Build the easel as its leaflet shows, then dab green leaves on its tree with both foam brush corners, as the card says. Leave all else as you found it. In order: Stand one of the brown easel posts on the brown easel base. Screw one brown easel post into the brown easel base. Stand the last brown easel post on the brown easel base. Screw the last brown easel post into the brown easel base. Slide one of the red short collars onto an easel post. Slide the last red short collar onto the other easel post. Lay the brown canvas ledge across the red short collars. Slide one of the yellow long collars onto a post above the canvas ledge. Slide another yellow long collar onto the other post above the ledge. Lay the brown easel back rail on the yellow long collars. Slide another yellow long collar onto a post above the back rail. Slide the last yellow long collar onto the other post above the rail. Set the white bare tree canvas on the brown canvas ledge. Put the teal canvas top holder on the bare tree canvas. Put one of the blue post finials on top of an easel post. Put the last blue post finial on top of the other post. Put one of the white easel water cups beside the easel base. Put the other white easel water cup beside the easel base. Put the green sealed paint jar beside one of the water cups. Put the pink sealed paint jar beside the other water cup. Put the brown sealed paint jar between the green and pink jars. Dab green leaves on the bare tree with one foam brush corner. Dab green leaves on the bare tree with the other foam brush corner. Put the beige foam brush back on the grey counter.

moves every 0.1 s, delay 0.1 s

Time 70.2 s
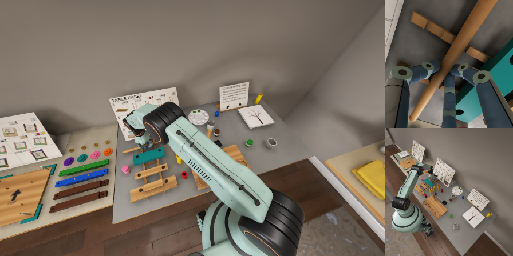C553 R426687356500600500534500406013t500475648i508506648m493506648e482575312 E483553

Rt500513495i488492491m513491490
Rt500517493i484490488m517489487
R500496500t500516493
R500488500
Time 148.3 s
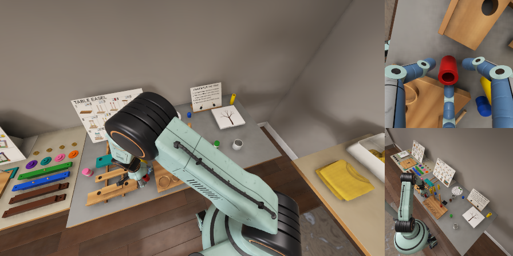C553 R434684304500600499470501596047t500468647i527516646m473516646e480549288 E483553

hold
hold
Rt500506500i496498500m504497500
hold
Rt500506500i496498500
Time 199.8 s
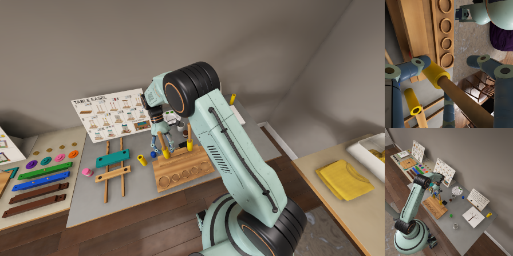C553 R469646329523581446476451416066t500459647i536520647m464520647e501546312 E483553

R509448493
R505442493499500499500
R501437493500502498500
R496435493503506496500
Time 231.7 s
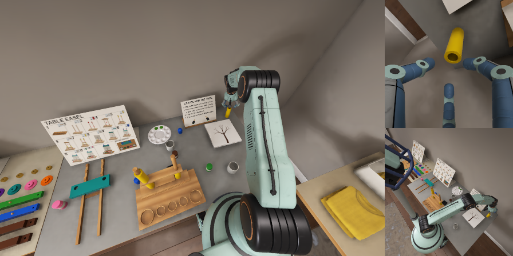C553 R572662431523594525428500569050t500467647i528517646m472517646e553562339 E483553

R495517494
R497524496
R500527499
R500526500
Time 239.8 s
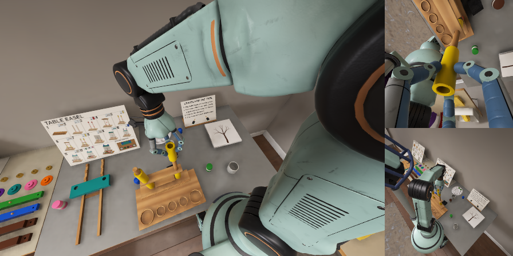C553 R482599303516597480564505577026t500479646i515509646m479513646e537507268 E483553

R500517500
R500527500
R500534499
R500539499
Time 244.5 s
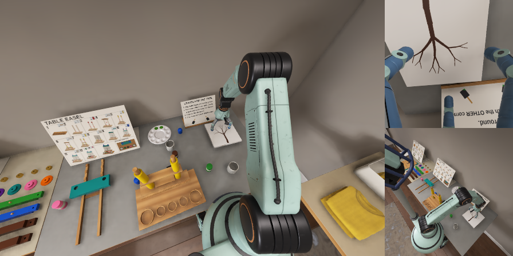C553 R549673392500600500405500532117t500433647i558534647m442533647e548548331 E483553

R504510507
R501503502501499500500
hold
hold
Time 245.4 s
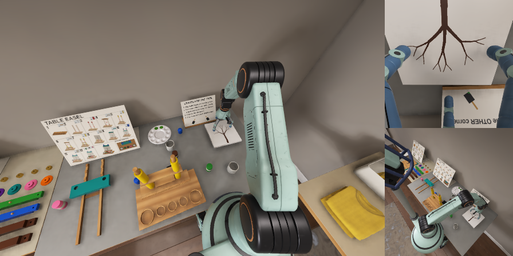C553 R551678396500600500403500524125t500427646i562536646m442533647e550554335 E483553

Rt500492497i506504498
Rt500492497i506504498
Rt500492497i506504498
Rt500492496i506503497
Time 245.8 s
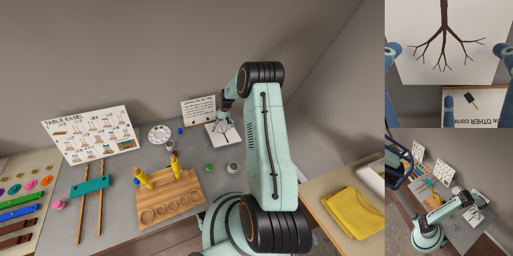C553 R551678396500600500403500524136t500417642i569540644m442533647e550554335 E483553

Rt500492496i506503497
Rt500494497i506503497
Rt500496498i506503497
R500501500t500497498i506503497
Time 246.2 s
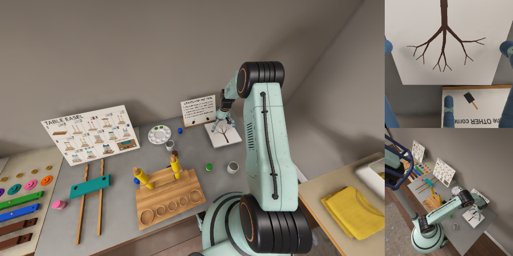C553 R551678396500600500403500524142t500408638i576544641m442533647e550554335 E483553

R501508500t500497498i506503497
R501516501i506504496
R501520501t500497499i505504496
R502520500501500500500t500497499i505503497
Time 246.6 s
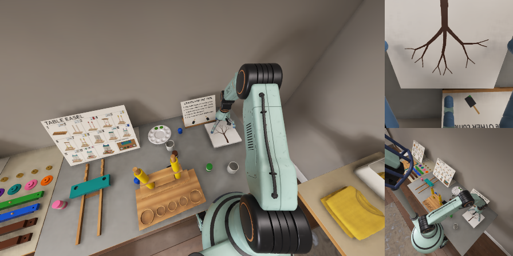C553 R551681396500600500403500524142t500404636i583547637m442533647e550556336 E483553

R503513495t500496498
R504506489t500494497i502501499
R504501485t500493496i503501498
R504501484t500493496
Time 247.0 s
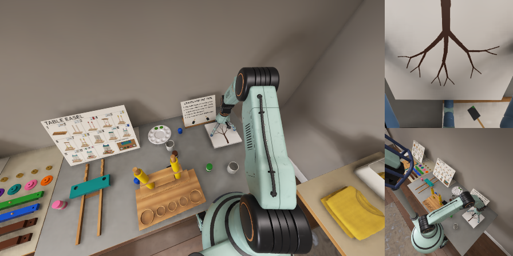C553 R552687395500600500403500524142t500400634i587551634m442533647e551559338 E483553

R501499495497500499500t500494496i502501499
R498498506494500498500t500494496i502501499
R496497513492500498500
R496497516491500497500t500498498i502501499
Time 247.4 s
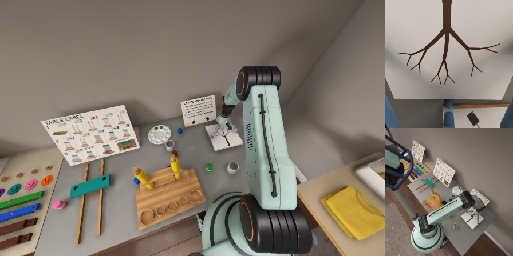C553 R553687392501600496403502524142t500390628i590552633m442533647e551559338 E483553

R497497515492500498500i502501498
R498498511494500498500i502501498
R498499506i502501498
Ri502501499
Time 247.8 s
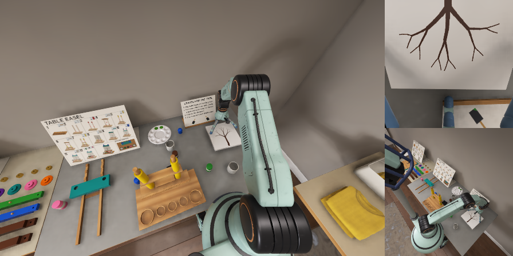C553 R552686397505599484403508524142t500388626i592553632m442533647e549568341 E483553

hold
Ri502501499
Ri502502498m506497501
Ri503502497
Ri503502497m506497501
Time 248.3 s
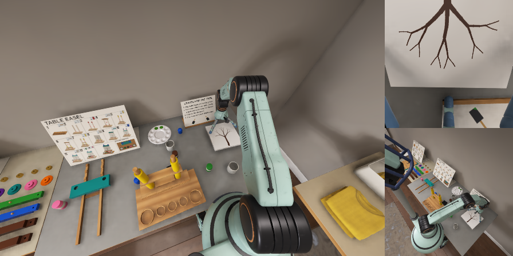C553 R552686398505599484403509524142t500388626i595554630m443533647e548568341 E483553

Rm506496501
Rm506496501
Rm506496501
Rm506497500
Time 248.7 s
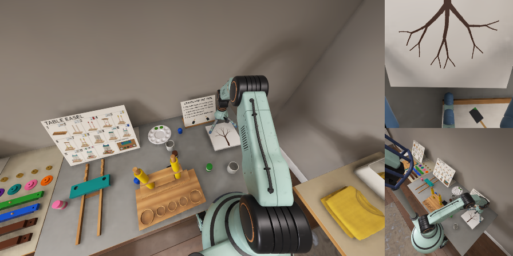C553 R552686398505599484403509524142t500388626i598556627m450528648e549568341 E483553

Rm506497500
Rm506497500
Rm506497500
Rm506496500
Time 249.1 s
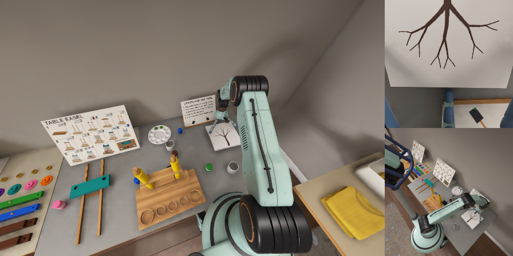C553 R552686398505599484403509524142t500388626i598556627m457525648e549568341 E483553

hold
Rm504498499
hold
R500504500499501500500m502499499
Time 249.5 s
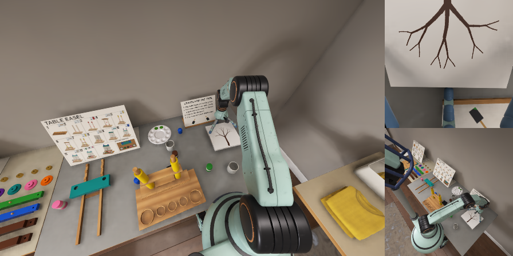C553 R552686398505599484403509524142t500388626i598556627m463521648e549568341 E483553

R500507501m502499499
R500506501500501500500
hold
hold
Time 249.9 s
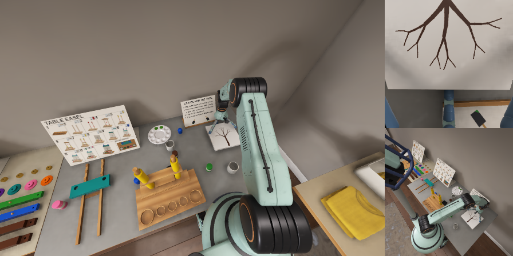C553 R551688398505598483404509525142t500388626i598556627m466520647e549570342 E483553

hold
hold
R500502500
R500504500
R500506500
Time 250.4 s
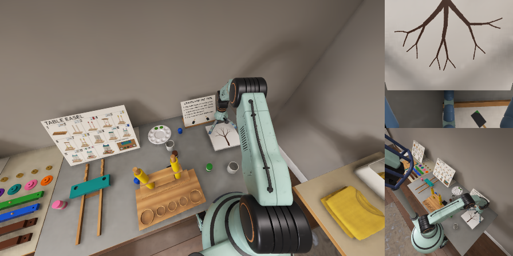C553 R551688398505599483404509525142t500388626i598556627m466520647e549570342 E483553

R500506500
R500506500
R500500500
R500499499m498501501
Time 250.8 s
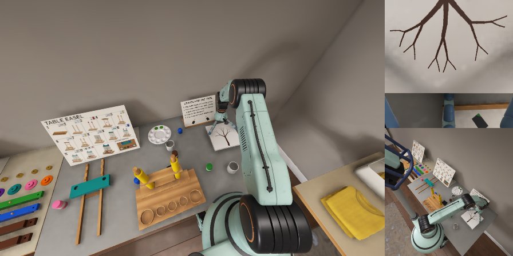C553 R551690398505599484404509525142t500388626i598556627m467519646e549572343 E483553

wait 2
Rm498500501
Rm499500501
R500500498
R502500491
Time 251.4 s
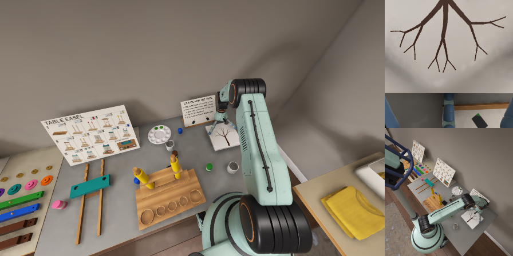C553 R551690398505599484404509525142t500388626i598556627m466520647e549571343 E483553

R503501486499500500500
R503500488497500500500m501500499
R503499492493500499500m503499499
R502498497489500497500m502499499
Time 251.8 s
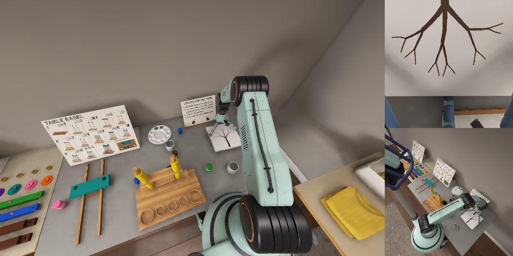C553 R552689394505598482404509525142t500388626i598556627m464520647e549568342 E483553

R500497500486500496500
R500496501484500496500m501500500
R500496501484500496500
R500497501485500496500
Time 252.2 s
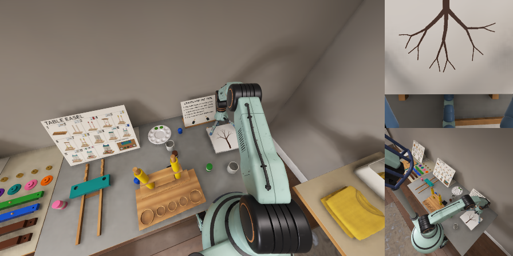C553 R553688392509593463404518522142t500388626i598556627m465520646e548579345 E483553

R500497500487500496500
R500498498491500498500m502499500
R500499497495500499500
R501500498m502500499
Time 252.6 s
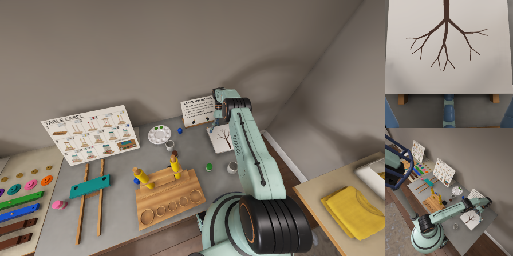C553 R553686392514584447405527518142t500388626i598556627m465520647e547596346 E483553

hold
hold
R500492497t500508507i491495509m499499501
R501482494501500500500t500535520i463479520
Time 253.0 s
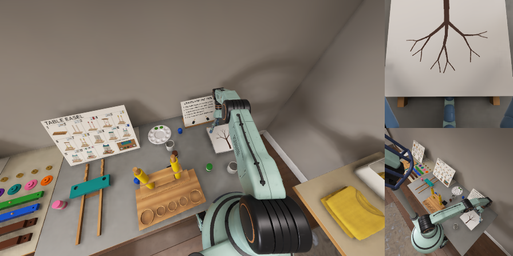C553 R553686391514583446406528518142t500388626i598556627m467520646e547598347 E483553

R502471490502500500500t500540519m499500501
R503463487502500500500i474485510
R505458482502500500500t500514503i485491502
R506458479502500501500t500506501i488493501
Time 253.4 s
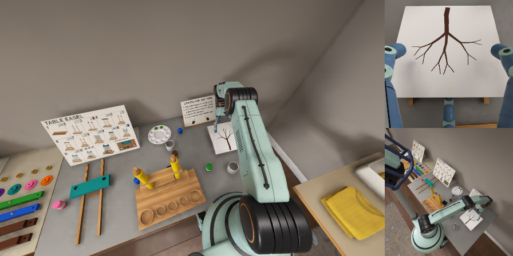C553 R554674387514584448405527518109t500426646i563537646m465520647e547579344 E483553

R506459476502500501500t500504500i489494500
R507461473t500505500i490494500
R507467472501500500500t500508500i490494500
R506473474501500501500t500512500i490494500
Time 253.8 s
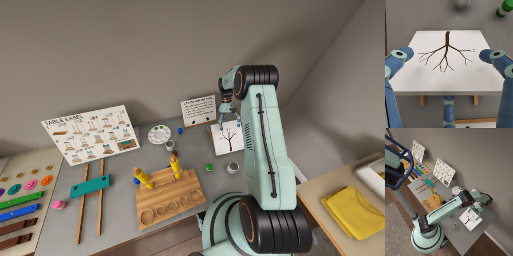C553 R557657377513586451405526519094t500434647i550529647m465521647e549555336 E483553

R506477476501500501500t500515500i490494500
R506483479t500513500i490494500
R504491483500500500500t500510500i496497500
R503498487501500500500t500511500i496497500
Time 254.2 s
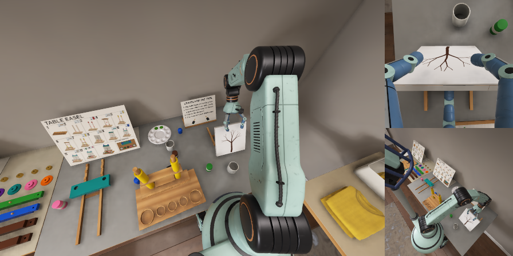C553 R560647366513587453405524520074t500450647i538522647m465521647e550540326 E483553

R503506490t500502499i496498499m505497499
R502510492501500500500t500505499i490495498m509494498
R501508496t500507498i487493497m513492496
Rt500508498m510494497
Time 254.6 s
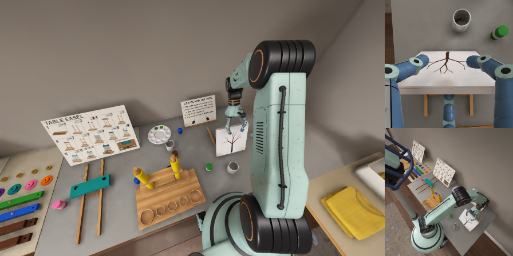C553 R561649361512588454405524520062t500457646i532519646m469518646e551537324 E483553

Rt500501501i506503502m494504502
Rm490506503
Ri509505502
Rt500499500
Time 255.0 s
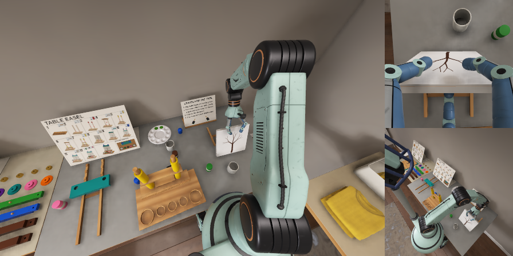C553 R561649361513588455405524520056t500462646i530517646m470517646e551537324 E483553

hold
Rt500508500i493496500m507496500
R500501499501500501500t500512500i490494500m511494500
R500501499502500501500t500512500i489494500m511493500
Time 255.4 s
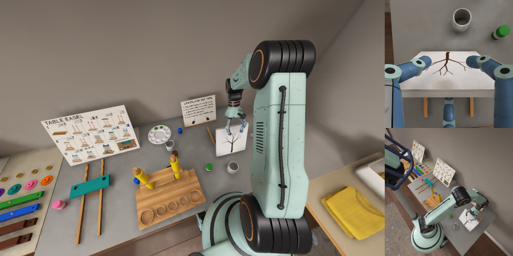C553 R561649361512588455405524520059t500463647i533519647m467519647e551537324 E483553

R500500500503500501500t500513500i489494500m511493500
R500501500503500501500t500512500i489494500m512493500
R500501500503500501500t500512500i489494500m511494499
R500500500503500501500t500504498i495497498m506497497
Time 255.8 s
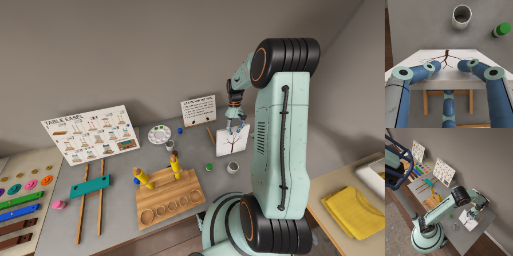C553 R561650361511590458405521521027t500479647i519511647m481511647e551536322 E483553

R500500500503500501500t500507496i490495494m512493493
R500501500503500501500t500511493i485492490m518489488
R500501499502500501500t500512493i485493491m519488488
R500500500502500501500t500512494i486496493m520487488
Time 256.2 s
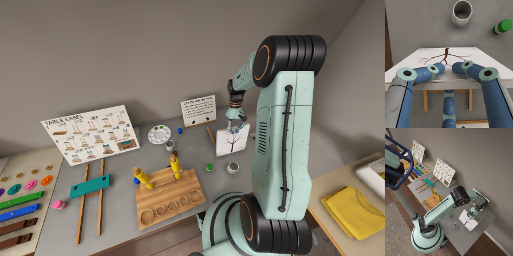C553 R561650361510592462404519522017t500485645i513505644m483510647e551534321 E483553

R500500500503500501500t500510496i489502497m520486488
R500500500503500501500t500508497i490504498m518486489
R500500500503500501500i491505498m518485489
R500500500502500501500i490505497m519484488
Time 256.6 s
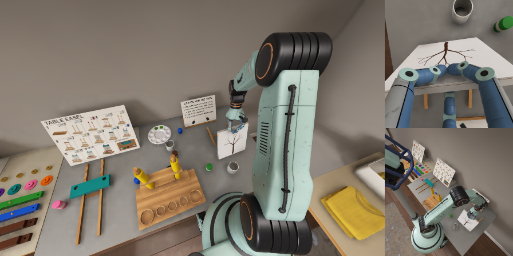C553 R561650361508593465404517523011t500488644i510501642m484511647e552533319 E483553

hold
R500500500501500500500
Ri490506497m519483487
hold
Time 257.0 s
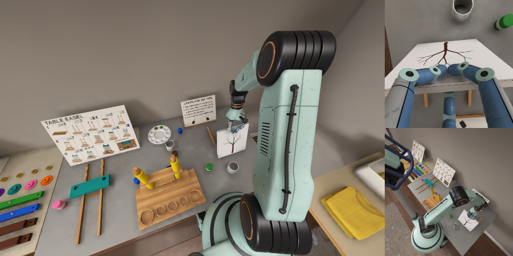C553 R561651361507595468404515523011t500489644i509502643m483511647e552532318 E483553

hold
R500497500i491507497
R500487500501500500500
R500477500502500501500t500508496i490496494m522488488
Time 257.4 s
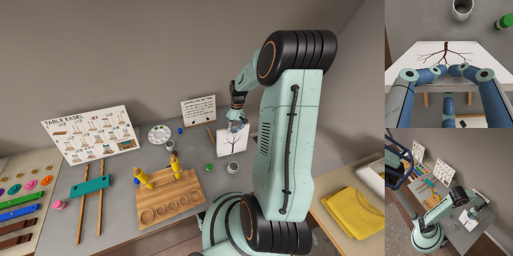C553 R561650361507595469404515523011t500489644i508503642m481510647e552531318 E483553

R500474499502500501500
R500473499502500501500
R500473500502500501500i490499495
R501476500502500500500
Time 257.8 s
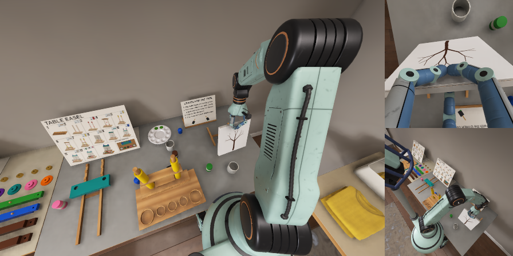C553 R561639361506596472404513524010t500489644i508500642m483511647e552525311 E483553

R501486500i490501495m519485488
hold
hold
hold
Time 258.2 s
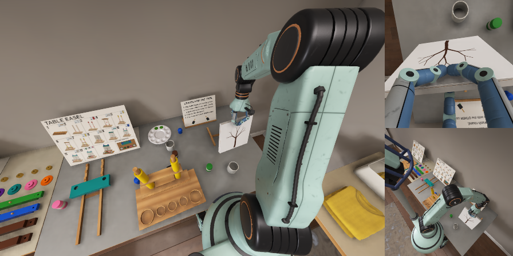C553 R561633361506596474404513524010t500489644i508500642m483511647e552522307 E483553

R500492500i490502496m519485488
R500484500
R500482500
R500485500
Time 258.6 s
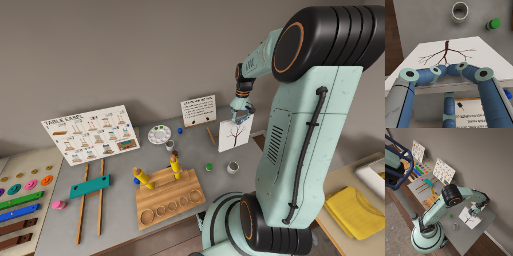C553 R561630361506596474404513524010t500489644i508500642m483511647e552521305 E483553

R500491500i489503496m519484488
hold
hold
hold
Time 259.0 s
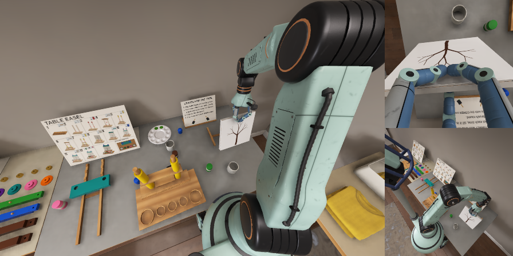C553 R561625361506596474404513524010t500489644i508500642m483511647e552520304 E483553

B500501500
B498505500
B496511500
R498499499i489504495m519483487 B494516501
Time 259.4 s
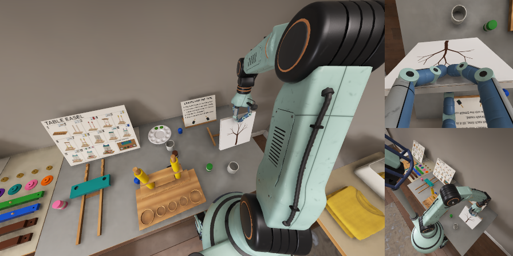C553 R561626361506596474404512524010t500489644i508500642m482510647e551520303 E483553

B492521501
B491525501
B490528501
B489531501
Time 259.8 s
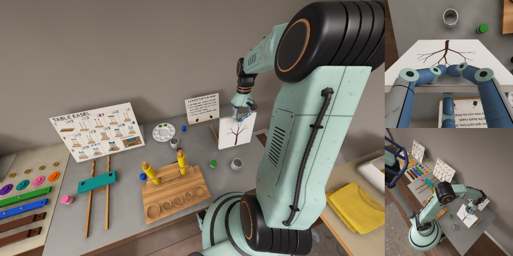C553 R561626361506596474404513524010t500489644i507501641m481509647e551520304 E483553

Ri492498495m523489488 B488534501
B487536501
B487536501
Ri490500495m520486488 B487535501
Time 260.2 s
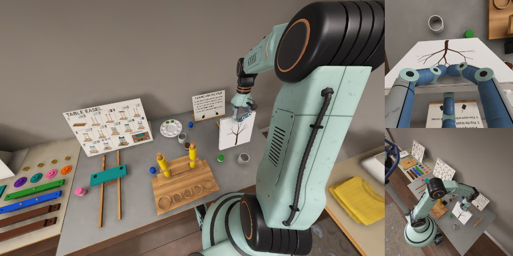C553 R561626361506596474404513524010t500489644i508500641m483511647e552520304 E483553

B487534502
Ri489501495m518484488 B488531502
B490528501
B491525500
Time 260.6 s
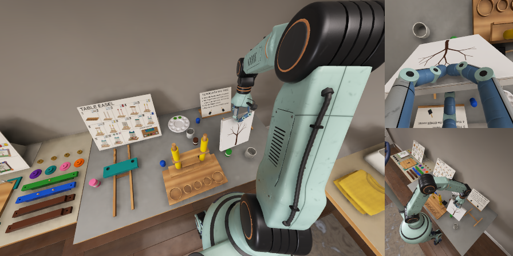C553 R561625361506596474404513524010t500489644i508499641m484511647e552520304 E483553

B493521500
Ri489502495m518484488 B494516501
B496511501
hold
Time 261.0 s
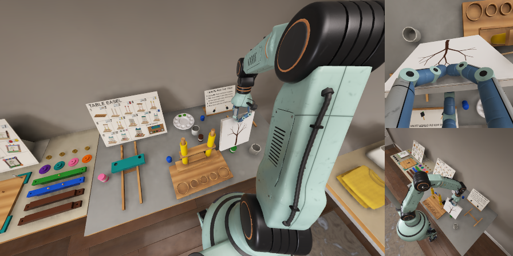C553 R561625361506596474404513524010t500489644i508499641m483511647e552520304 E483553

Ri489503495m517483488
hold
hold
hold
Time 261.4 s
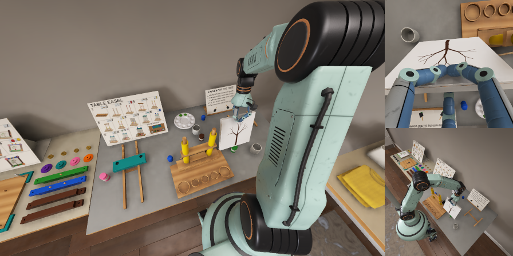C553 R561626361506596474404513524010t500489644i508500641m482510647e551520303 E483553

R499498498
R499494492
R498488483
R496481472500501500500
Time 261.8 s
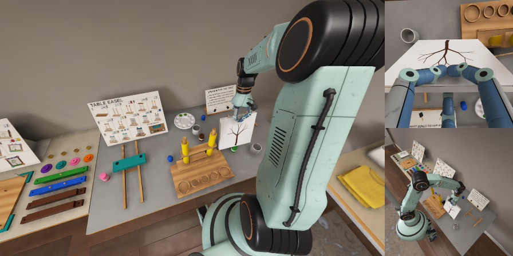C553 R561625360506596474404513524010t500489644i507500641m481509647e552519302 E483553

R492476464
R487474462
R481475464
R475477466
